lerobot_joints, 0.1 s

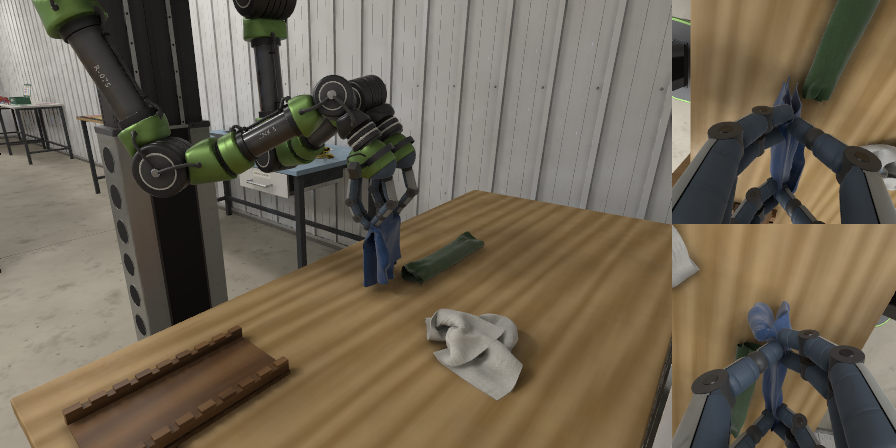R joints -43 17 100 -14 -79 -161, 493 122 1010, 0 0 -100, -93 -36 0, 0, tips 0 -9 145, 12 3 146, -12 3 146. L joints -4 -4 126 -10 -83 -167, 476 215 1010, 0 0 -100, 98 21 0, 0, tips 0 12 144, 12 -1 146, -12 -6 146. Torso joints 718. Base. Camera 974 -480 1279, -65 68 -34, 73 69 -1
{"right_j1.pos": -42.5, "right_j2.pos": 17.1, "right_j3.pos": 99.8, "right_j4.pos": -14.0, "right_j5.pos": -79.3, "right_j6.pos": -160.5, "right_grip.pos": 0, "right_thumb_x.pos": 0.0, "right_thumb_y.pos": -9.0, "right_thumb_z.pos": 144.6, "right_index_x.pos": 11.5, "right_index_y.pos": 3.0, "right_index_z.pos": 145.9, "right_middle_x.pos": -11.5, "right_middle_y.pos": 3.4, "right_middle_z.pos": 146.2, "left_j1.pos": -3.7, "left_j2.pos": -3.6, "left_j3.pos": 125.9, "left_j4.pos": -9.9, "left_j5.pos": -83.2, "left_j6.pos": -166.6, "left_grip.pos": 0, "left_thumb_x.pos": 0.0, "left_thumb_y.pos": 11.9, "left_thumb_z.pos": 144.3, "left_index_x.pos": 11.5, "left_index_y.pos": -0.7, "left_index_z.pos": 146.3, "left_middle_x.pos": -11.5, "left_middle_y.pos": -5.8, "left_middle_z.pos": 145.8, "t1.pos": 718.0, "forward.pos": 0.0, "left.pos": 0.0, "turn_left.pos": 0.0}

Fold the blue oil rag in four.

{"right_j1.pos": -42.4, "right_j2.pos": 17.1, "right_j3.pos": 99.9, "right_j4.pos": -14.0, "right_j5.pos": -79.4, "right_j6.pos": -160.6, "right_grip.pos": 0, "right_thumb_x.pos": 0.0, "right_thumb_y.pos": 6.0, "right_thumb_z.pos": 137.4, "right_index_x.pos": 11.5, "right_index_y.pos": -8.1, "right_index_z.pos": 140.7, "right_middle_x.pos": -11.5, "right_middle_y.pos": -8.7, "right_middle_z.pos": 140.1, "left_j1.pos": -3.7, "left_j2.pos": -3.6, "left_j3.pos": 125.8, "left_j4.pos": -10.0, "left_j5.pos": -83.2, "left_j6.pos": -166.6, "left_grip.pos": 0, "left_thumb_x.pos": 0.0, "left_thumb_y.pos": -2.3, "left_thumb_z.pos": 137.3, "left_index_x.pos": 11.5, "left_index_y.pos": 11.4, "left_index_z.pos": 139.9, "left_middle_x.pos": -11.5, "left_middle_y.pos": 4.9, "left_middle_z.pos": 141.4, "t1.pos": 718.0, "forward.pos": 0.0, "left.pos": -0.1, "turn_left.pos": 0.0}
